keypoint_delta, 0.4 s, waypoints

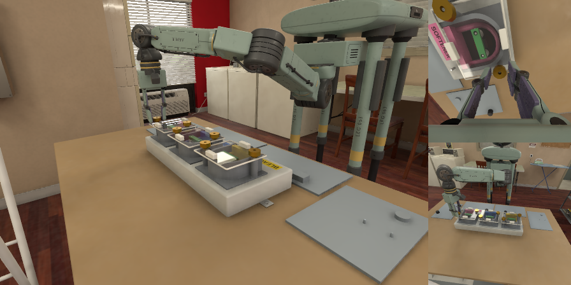R -202 187 805, 1 100 0, -93 0 -37, 33. Base. Camera 309, -1 34 94, 100 3 0

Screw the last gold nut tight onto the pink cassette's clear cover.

R500500500478500507523500495
